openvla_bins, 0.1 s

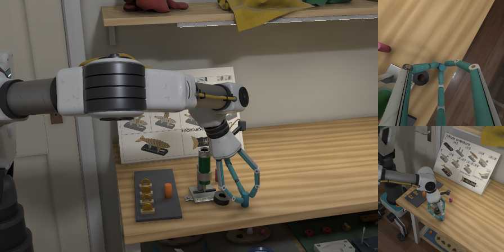R 149 184 1169, 37 83 42, 24 35 -90, 19, tips 0 -13 200, 15 9 200, -15 9 200. Camera 639, -1 -93 -37

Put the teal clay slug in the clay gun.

128 128 128 128 128 128 6 128 128 128 127 127 127 129 127 127
